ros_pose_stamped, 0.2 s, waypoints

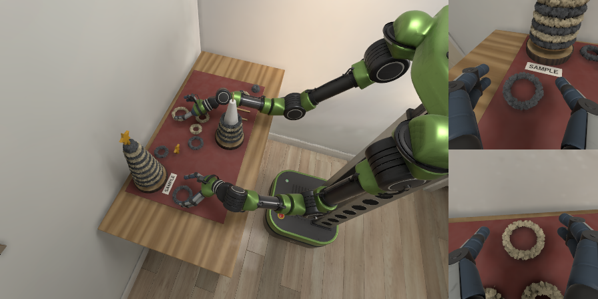R 865 -55 896, 89 -10 -44, -6 -99 10, 109, tips 0 -63 146, 12 63 147, -12 62 146. L 683 353 897, 85 28 -44, 26 -96 -10, 104, tips 0 61 146, 12 -60 147, -12 -60 147. Base. Camera 461 610 1771, 12 -49 -86, -96 -29 3
right_pose: {position: {x: 0.8653, y: -0.0553, z: 0.8962}, orientation: {x: 0.849, y: -0.001, z: 0.525, w: 0.056}}
right_gripper: {position: 0.1088}
right_thumb: {thumb_x: 0.0000, thumb_y: -0.0634, thumb_z: 0.1457}
right_index: {index_x: 0.0115, index_y: 0.0626, index_z: 0.1467}
right_middle: {middle_x: -0.0115, middle_y: 0.0624, middle_z: 0.1462}
left_pose: {position: {x: 0.6829, y: 0.3527, z: 0.8974}, orientation: {x: -0.845, y: -0.084, z: -0.517, w: 0.111}}
left_gripper: {position: 0.1039}
left_thumb: {thumb_x: 0.0000, thumb_y: 0.0610, thumb_z: 0.1457}
left_index: {index_x: 0.0115, index_y: -0.0601, index_z: 0.1465}
left_middle: {middle_x: -0.0115, middle_y: -0.0599, middle_z: 0.1469}
base: {forward: 0.0000, left: 0.0000, turn_left: 0.000}

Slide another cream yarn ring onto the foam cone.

right_pose: {position: {x: 0.8715, y: -0.0564, z: 0.8752}, orientation: {x: 0.849, y: -0.001, z: 0.525, w: 0.057}}
right_gripper: {position: 0.1081}
right_thumb: {thumb_x: 0.0000, thumb_y: -0.0628, thumb_z: 0.1464}
right_index: {index_x: 0.0115, index_y: 0.0622, index_z: 0.1476}
right_middle: {middle_x: -0.0115, middle_y: 0.0625, middle_z: 0.1462}
left_pose: {position: {x: 0.6829, y: 0.3533, z: 0.8974}, orientation: {x: -0.846, y: -0.089, z: -0.514, w: 0.111}}
left_gripper: {position: 0.1043}
left_thumb: {thumb_x: 0.0000, thumb_y: 0.0615, thumb_z: 0.1462}
left_index: {index_x: 0.0115, index_y: -0.0597, index_z: 0.1468}
left_middle: {middle_x: -0.0115, middle_y: -0.0603, middle_z: 0.1469}
base: {forward: 0.0001, left: -0.0002, turn_left: 0.000}
